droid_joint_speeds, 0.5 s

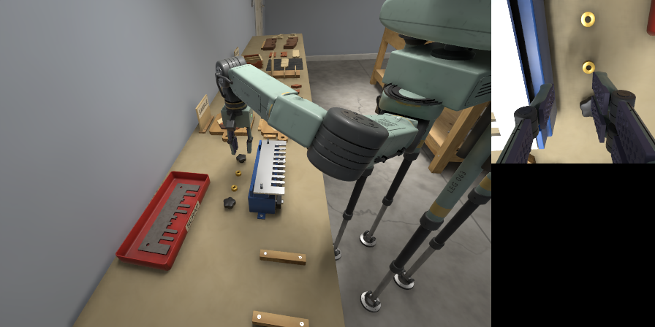R joints -27 110 80 109 67 93 -140, 608 -230 132, -1 0 -100, 83 -56 -1, 38. Torso joints 618. Base. Camera 776 344 565, -22 -73 -65, -93 36 -8

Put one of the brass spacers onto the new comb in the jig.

[0.11, -0.16, 0.27, -0.02, 0.24, -0.17, 0.03, 0.68, 0.000, 0.000, 0.000, 0.000]
